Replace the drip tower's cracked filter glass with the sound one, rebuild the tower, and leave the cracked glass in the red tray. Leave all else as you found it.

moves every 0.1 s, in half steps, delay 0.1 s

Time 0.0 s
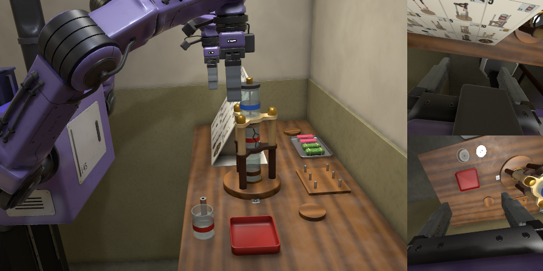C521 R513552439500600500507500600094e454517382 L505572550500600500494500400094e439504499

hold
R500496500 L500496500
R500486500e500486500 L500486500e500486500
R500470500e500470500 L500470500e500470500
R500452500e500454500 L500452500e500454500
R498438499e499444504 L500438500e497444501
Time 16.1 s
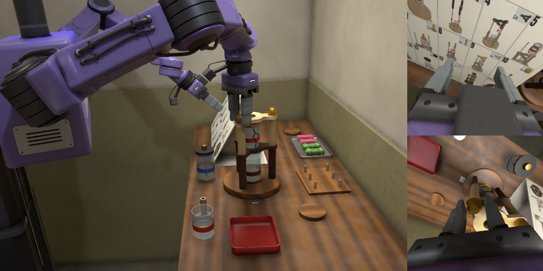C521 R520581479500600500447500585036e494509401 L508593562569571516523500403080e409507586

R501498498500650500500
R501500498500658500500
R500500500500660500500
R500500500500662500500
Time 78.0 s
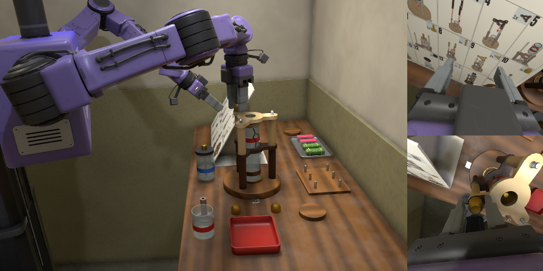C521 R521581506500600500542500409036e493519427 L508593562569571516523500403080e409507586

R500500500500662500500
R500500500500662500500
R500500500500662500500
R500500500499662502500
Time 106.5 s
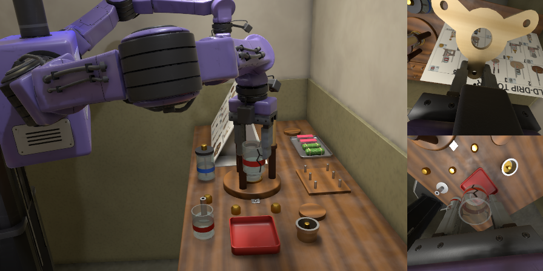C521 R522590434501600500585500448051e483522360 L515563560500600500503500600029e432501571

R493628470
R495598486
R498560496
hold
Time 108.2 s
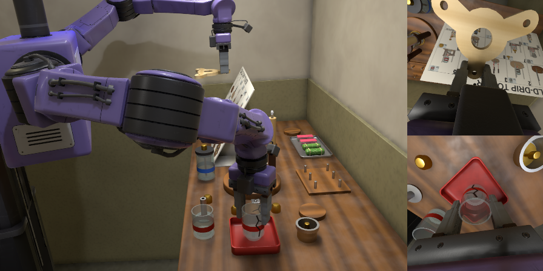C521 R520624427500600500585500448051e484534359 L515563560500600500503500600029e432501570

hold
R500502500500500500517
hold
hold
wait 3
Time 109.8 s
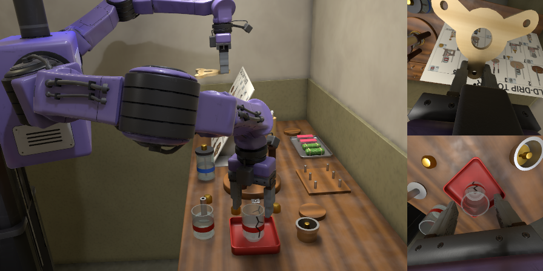C521 R520616427501600500585500448068e482532357 L515563560500600500503500600029e432501570

R365486518
R355516517
R375526515
R405526512
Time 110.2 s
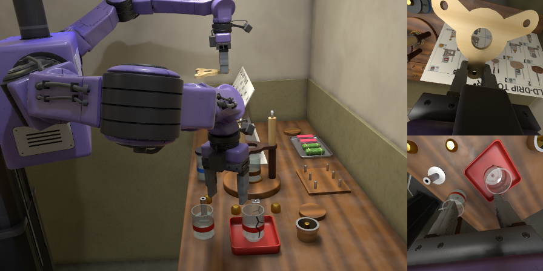C521 R503610429501600500585499448068e478531353 L515563560500600500503500600029e432502570

R441516508
hold
R487504500
hold
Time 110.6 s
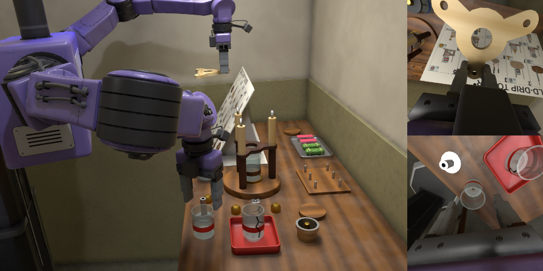C521 R491614431501600500585499448068e478532352 L515563560500600500503500600029e432501570

hold
R500500500
R500502500
R500516503
R500532503
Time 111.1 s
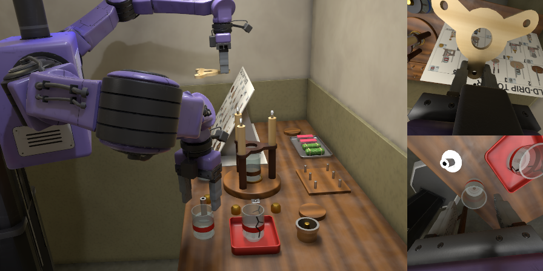C521 R491614430500600500585500448068e477532352 L515563560500600500503500600029e432501570

R500548503
R500554503
R500550503
R499542502
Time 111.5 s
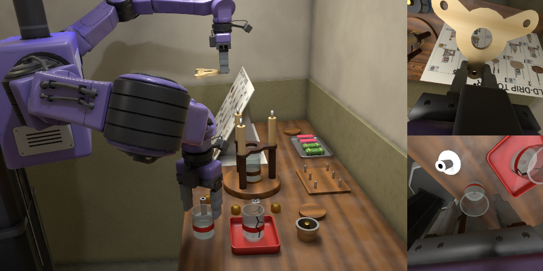C521 R491621431500600500585500448068e479534354 L515563560500600500503500600029e432501570

hold
R497514500
hold
R500502500
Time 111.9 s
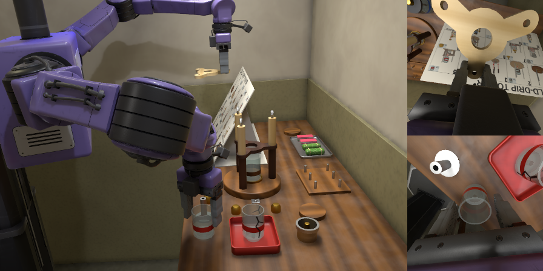C521 R491625431500600500585500448068e481536355 L515563560500600500503500600029e432501570

hold
R500500500500500500479
hold
hold
hold
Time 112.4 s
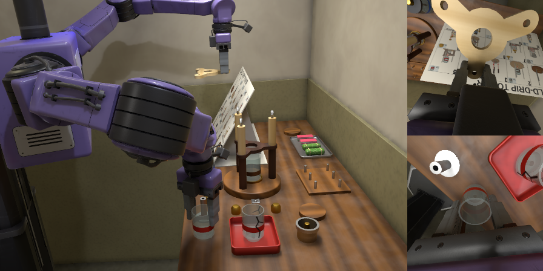C521 R491625431500600500585500448052e481536355 L515563560500600500503500600029e432502570

hold
R500500500502500501494
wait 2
R500500500500500500500
hold
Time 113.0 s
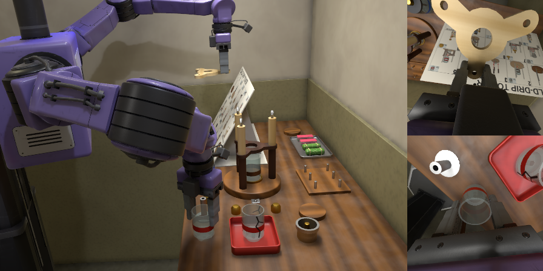C521 R491625431500600500585500448052e481536355 L515563560500600500503500600029e432501570

hold
R500482500
R502462501
R509432515
R517410531501500498500
R531386554504500498500e515466519
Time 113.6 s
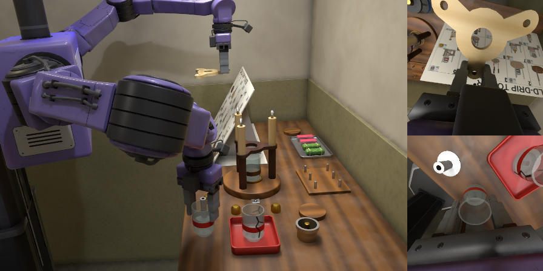C521 R491621432500600500585500447052e480534354 L515563560500600500503500600029e432502570

R545368573505500496500e526458535
R553358586508500496500e532452550
R555354593509500495500
R555352593509500495500
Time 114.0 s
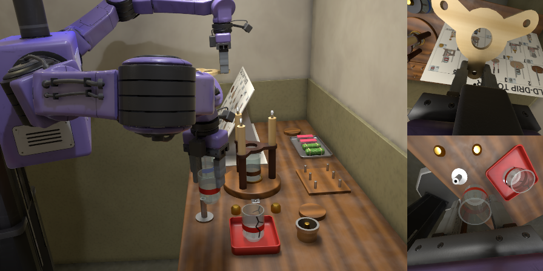C521 R497602441502600502585500447052e483528359 L515563560500600500503500600029e432501570

R555352595509500495500
R555352595509500495500
R558356598508500496500
R562364606509500495500
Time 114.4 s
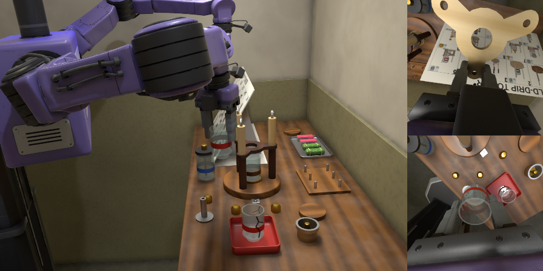C521 R506580455504600507585500447052e488518369 L515563560500600500503500600029e432501570

R569380616509500495500
R577414630509500495500
R582456636509500495500
R575514623508500493500
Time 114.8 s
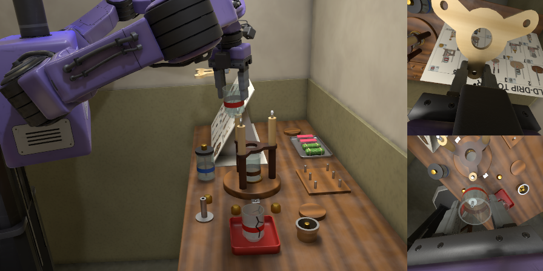C521 R518559475507599511585501447052e493509391 L515563560500600500503500600029e432501570

R560568596506500495500
R538610559
R521632529
R510634510
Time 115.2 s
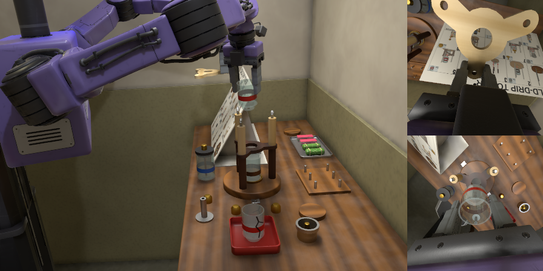C521 R526566490508599514585500447052e495513402 L515563560500600500503500600029e432501571

R502628501
R498604499
R498576499
R498544499
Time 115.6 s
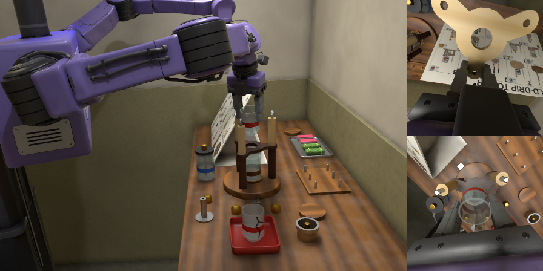C521 R528585491509599515585500447052e497522403 L515563560500600500503500600029e432501571

hold
hold
hold
hold
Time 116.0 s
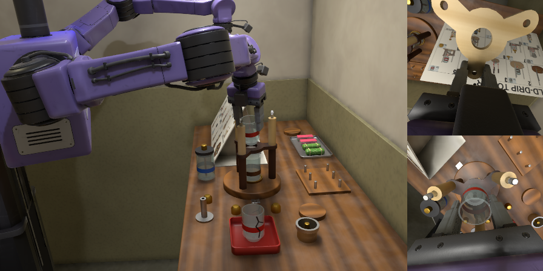C521 R528591491509599515585500447052e498525403 L515563560500600500503500600029e432501571

R500500500
R501504498
R500508497
R500510497
R498508496
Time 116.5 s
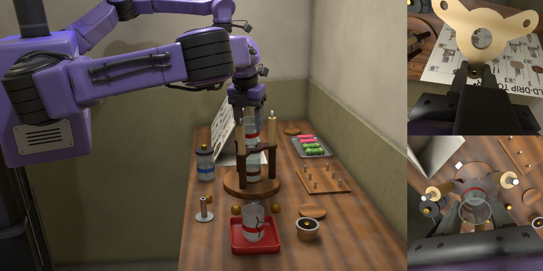C521 R528592491509599515585500447052e498525403 L515563560500600500503500600029e432501570

R496504495
R495502494
R495500494
hold
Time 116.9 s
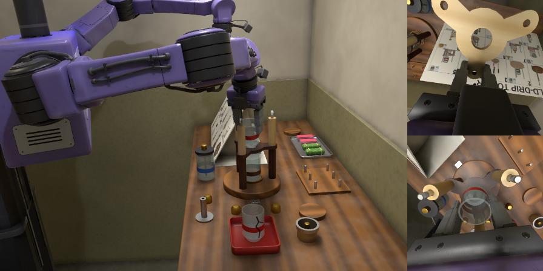C521 R527593490509599515585500447052e498526403 L515563560500600500503500600029e432501570

R500500497495500504500
R503500502488500506500
R504500505483500509500
R504502508480500513500
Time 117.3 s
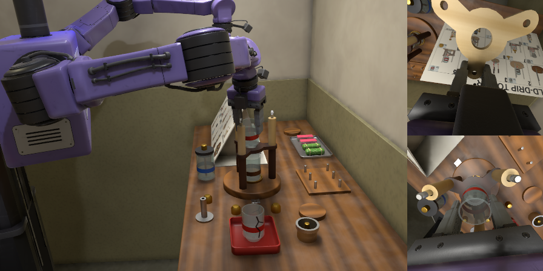C521 R527593490507599512585500447052e498526404 L515563560500600500503500600029e432501571

R504502508480500513500
R504502508484500511500
R504504505
R502506504
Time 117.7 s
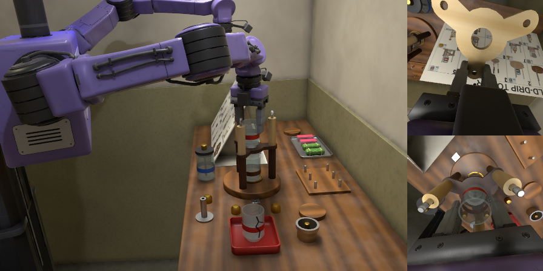C521 R528593491500600501585500447052e497525412 L515563560500600500503500600029e432501571

R502508501
R499510502
R500512500
R499512502
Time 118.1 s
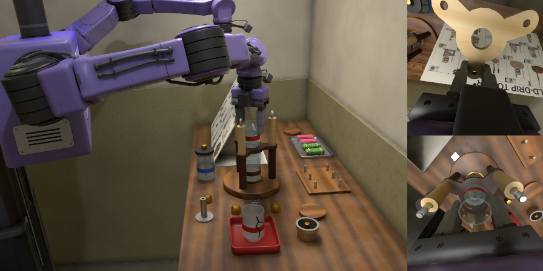C521 R528595492500600500585500447052e497525415 L515563560500600500503500600029e432501570

R500508500
hold
R500502500
hold
hold
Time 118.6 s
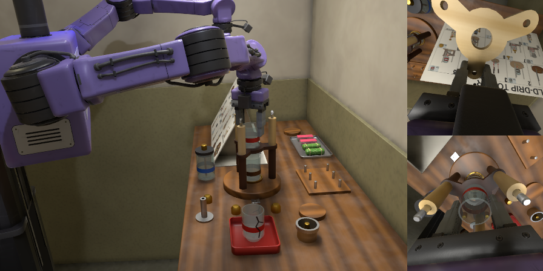C521 R528596492500600500585500447052e497526415 L515563560500600500503500600029e432501570

R500502500500500500516
hold
R500502500
hold
R498494499
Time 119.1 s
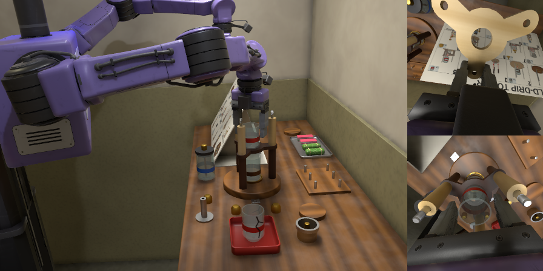C521 R528596492500600500585500447068e497526415 L515563560500600500503500600029e432501571

R498478499
R500452500
R501420498
R506402482
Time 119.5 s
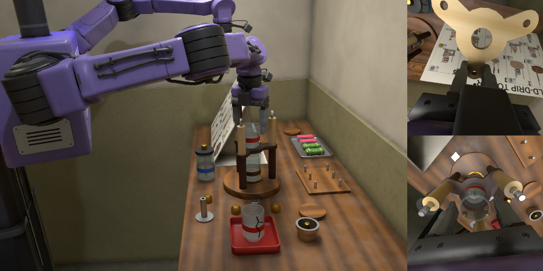C521 R528592492500600500585500447068e497525415 L515563560500600500503500600029e432501571

R519402442
R534424397
R548468363
R553512346
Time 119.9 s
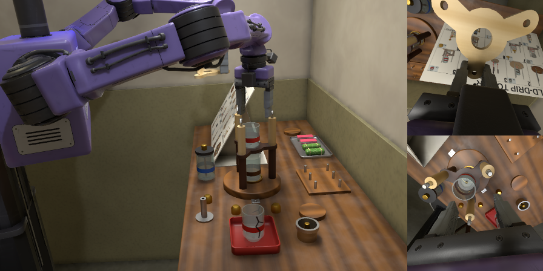C521 R531578483500600500585500447068e496517408 L515563560500600500503500600029e432501571

R554556345
R551584352
R546604361e494554410
R544614367
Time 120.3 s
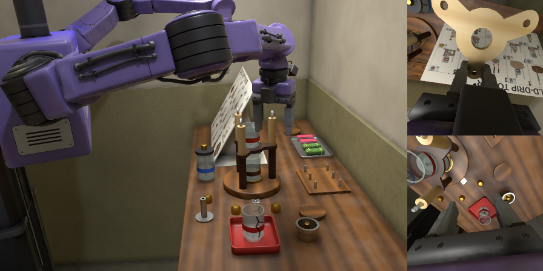C521 R541588457500600501585500447068e495521387 L515563560500600500503500600029e432501571

R542622370
R542622373
R540616379
R537604392
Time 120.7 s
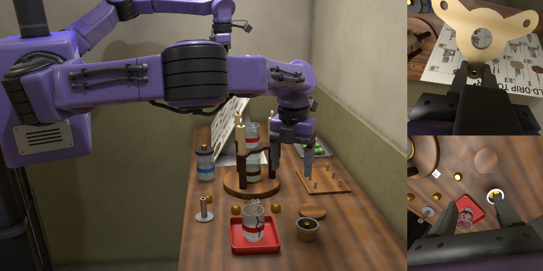C521 R546605439500600501585501447068e494528378 L515563560500600500503500600029e432501571

R529582414
R520558437498500499500
R510534465
R505516484
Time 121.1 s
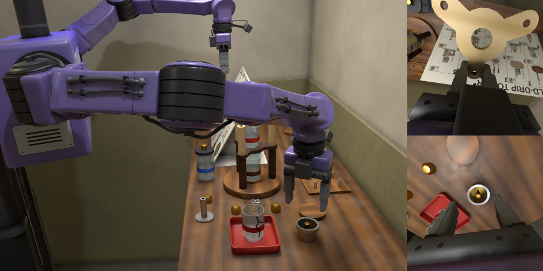C521 R551617426500600500585500447068e492534373 L515563560500600500503500600029e432501571

hold
hold
hold
R500516500
R500532500
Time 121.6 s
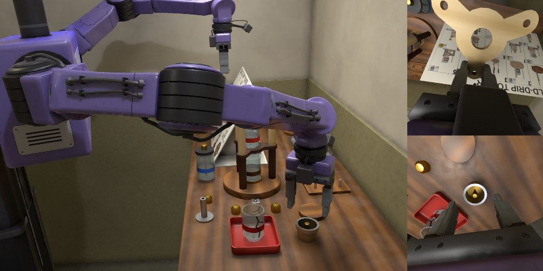C521 R551619425500600500585500447068e492535373 L515563560500600500503500600029e432501570

R500548500
R500552500
R500550500
R500540500
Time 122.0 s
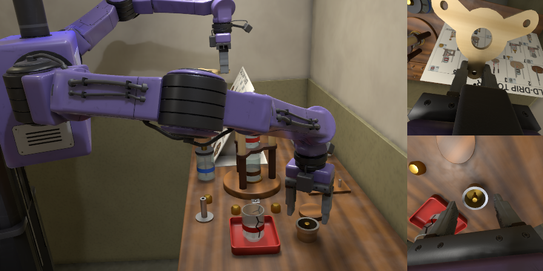C521 R551625425500600500585500447068e493538374 L515563560500600500503500600029e432501570

R500528500
R500514500
hold
hold
